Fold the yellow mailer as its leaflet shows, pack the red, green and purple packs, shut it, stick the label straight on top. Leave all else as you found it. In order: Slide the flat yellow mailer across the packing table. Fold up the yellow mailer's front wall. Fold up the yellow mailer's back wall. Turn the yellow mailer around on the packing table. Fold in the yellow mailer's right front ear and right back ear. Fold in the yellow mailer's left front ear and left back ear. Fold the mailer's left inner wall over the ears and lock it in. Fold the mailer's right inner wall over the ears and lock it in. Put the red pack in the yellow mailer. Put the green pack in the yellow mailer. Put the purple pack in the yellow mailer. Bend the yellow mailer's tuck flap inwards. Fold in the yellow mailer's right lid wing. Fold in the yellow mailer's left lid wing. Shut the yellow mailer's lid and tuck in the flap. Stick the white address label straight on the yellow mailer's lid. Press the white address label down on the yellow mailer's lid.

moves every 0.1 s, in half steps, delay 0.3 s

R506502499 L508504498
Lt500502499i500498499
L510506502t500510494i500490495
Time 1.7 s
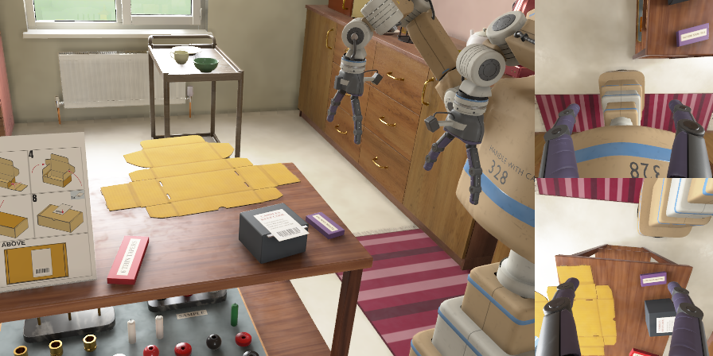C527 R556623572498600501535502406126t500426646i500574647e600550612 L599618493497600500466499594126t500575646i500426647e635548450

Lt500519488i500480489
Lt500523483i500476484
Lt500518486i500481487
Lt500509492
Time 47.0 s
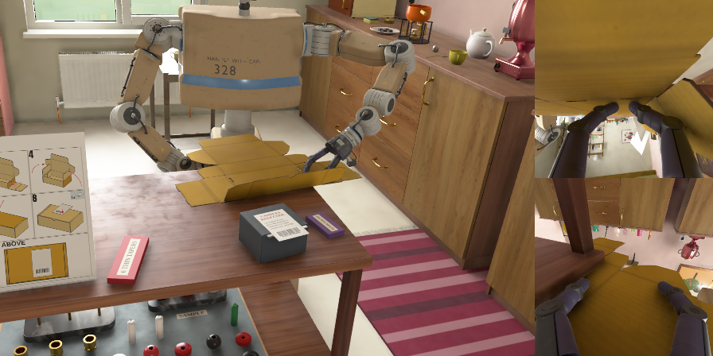C527 R507681646597475495506500600100t500442646i500558647e399656655 L542673604429561464545499411013t500515646i500485646e611601676

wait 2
R500498500
hold
R500498500 Lt500502501
Li500501501
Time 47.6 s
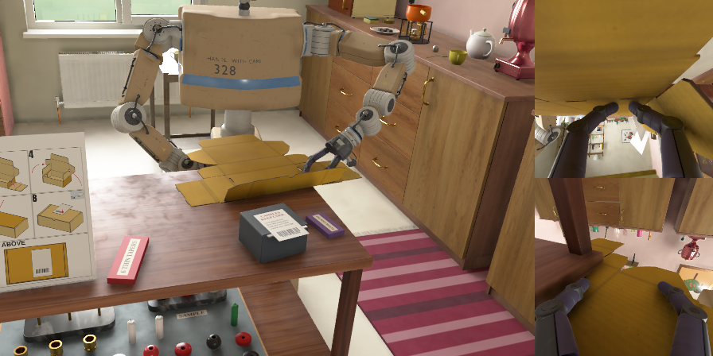C527 R507681646597476495506500600100t500442646i500558647e400657655 L542673604429561464545499411013t500515646i500485646e611601675

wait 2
R505490506501500502500 L499512503
R513482511 L499518503
R520474512501500506500 L500520504
R523468513501498511500 Li500499500
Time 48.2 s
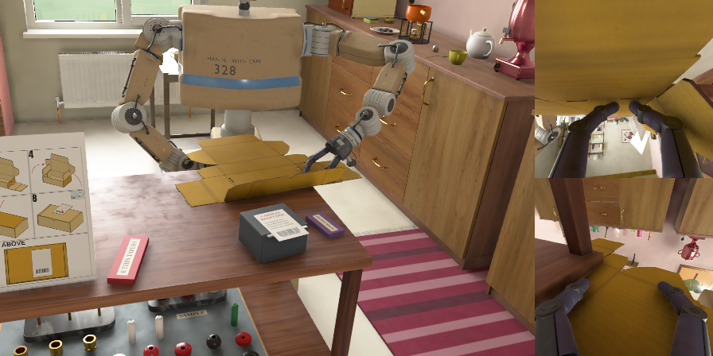C527 R507681646597476495506500600100t500442646i500558647e400657655 L542673604429561464545500411013t500515646i500486647e611601675

R527458513500494518500
R531452513499488525500 L501520506
R534444505498482535500e504406421
R534440496498478544500 Li500497502
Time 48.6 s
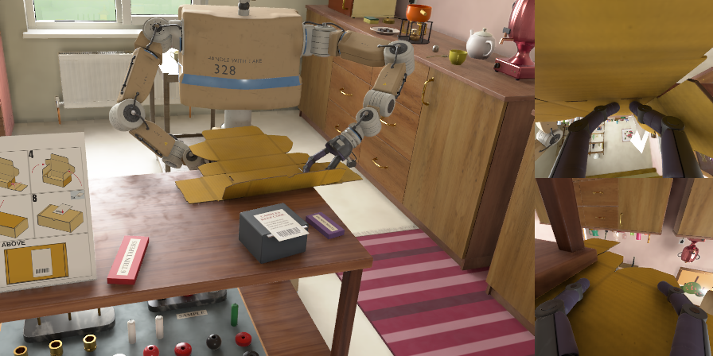C527 R511677648598480495505499600100t500442646i500558647e400653652 L542673603429560463545499411013t500516646i500486646e611601675

R530444480495482547500 Lt500498499i500499501
R528450467494490546500 Lt500492497i500506499
R525460460494496541500 Lt500487495i500511497
R522468459496500536500 Lt500482493i500518493
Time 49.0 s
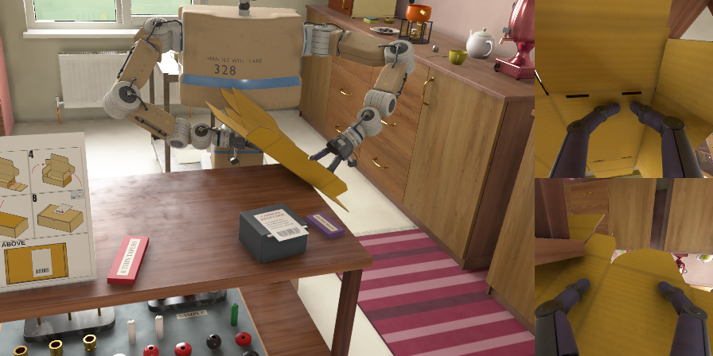C527 R517668650600504505495499600100t500442646i500558647e400637638 L542672604429560463545499411012t500517646i500487644e611601676

R517478460496500527500 Lt500487495i500513495
R518486461498500517500i500498500 Lt500495499i500506498
R516496465498500510500 Lt500499500i500501500
R515502468 Lt500501501i500498501
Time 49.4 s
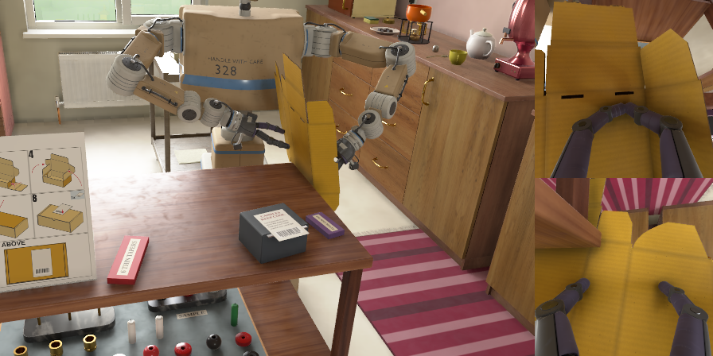C527 R523660641593535508491500600101t500442646i500559646e406614628 L544676604430562463547500411000t500508642i500497642e611602676

R514508470e524500499 Lt500502502i500496503
R514514470i500497501e522508500 Lt500503502i500494503
R510514477i500496501e522508500 Lt500503502i500493503
R507510487 Lt500504502i500492503
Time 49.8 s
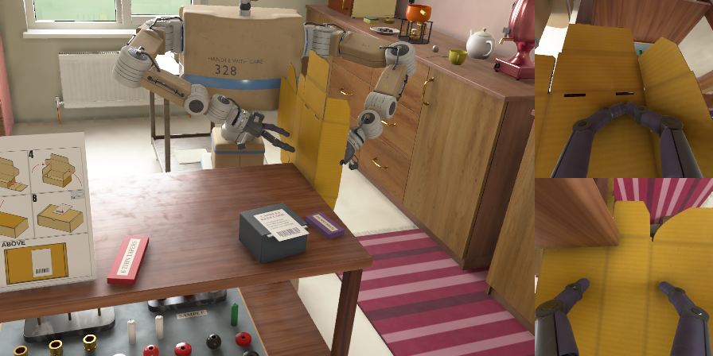C527 R526661634591541508491500600102t500442646i500560646e411607627 L544676604431562463547500412000t500509643i500496642e611602676

R504504494 Li500491504
Ri500495502
Ri500494502 Lt500503502
R499496503 Li500491504
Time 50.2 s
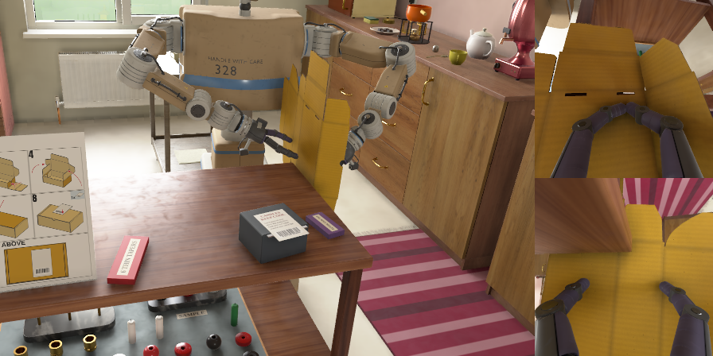C527 R529663630591541509491500600102t500441646i500560646e414608627 L544676604431562464547500412000t500511643i500496642e611602676

R495490512
R490482523i500495501
R483480533 Lt500502501
R480482540i500501500
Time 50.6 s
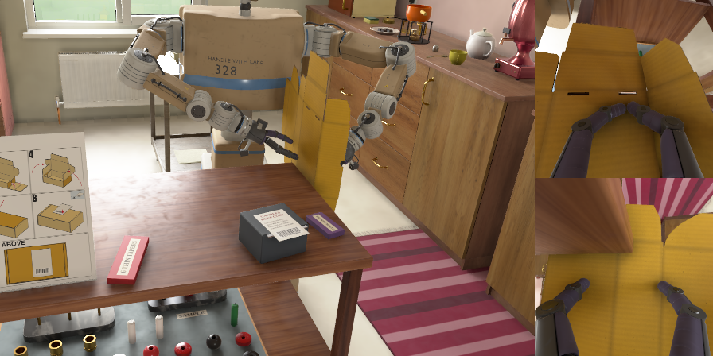C527 R529664629591541508491500600100t500441646i500558647e414608627 L544676604431562463547500412001t500513644i500495642e611602676

R480488540
R482492539i500503499
R483496533i500504499
R484498526i500504499
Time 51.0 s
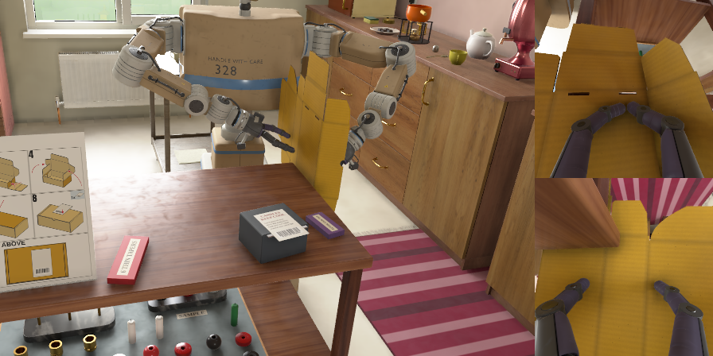C527 R526661635591541508491500600095t500441646i500553648e411607627 L544676604431562464547500412001t500513644i500495642e611602676

R488502520i500504499
R489502514
R491504514
R492502511
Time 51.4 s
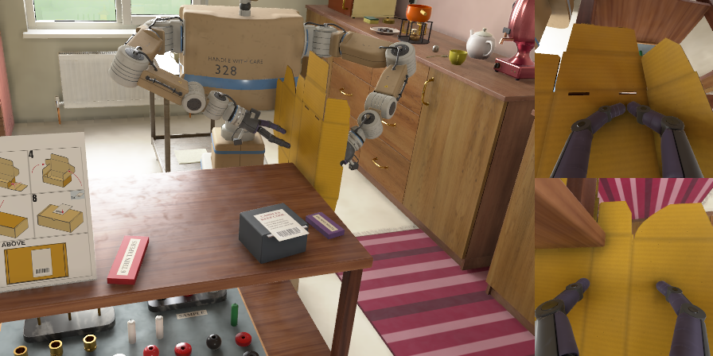C527 R523660642591541508492500600099t500442646i500557647e408607627 L544676604431562464547500411001t500513644i500495642e611602676

R494502510i500500501
R494502510i500499500
R494502510i500499500
R493502508
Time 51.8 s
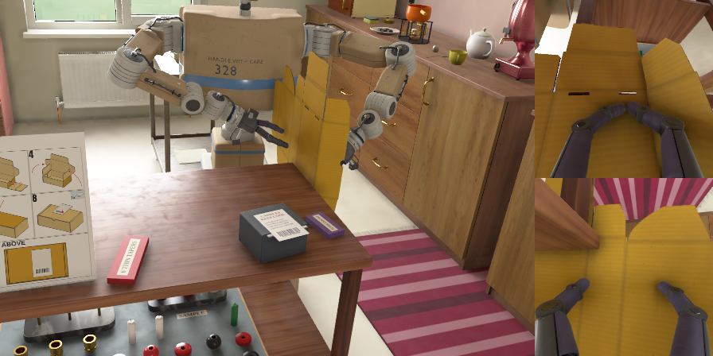C527 R522661644591541508491500600100t500442646i500559646e407609627 L544676604431562464547500411001t500513644i500495642e611602676

R493502508
R494504510
R492506511
R492506511
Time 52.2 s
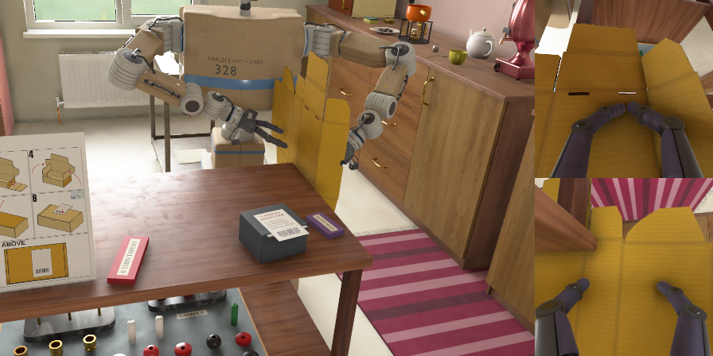C527 R521662645591541508491500600099t500442646i500557647e407609627 L544676604431562464547500411001t500513644i500495642e611602676

R493504508
hold
hold
hold
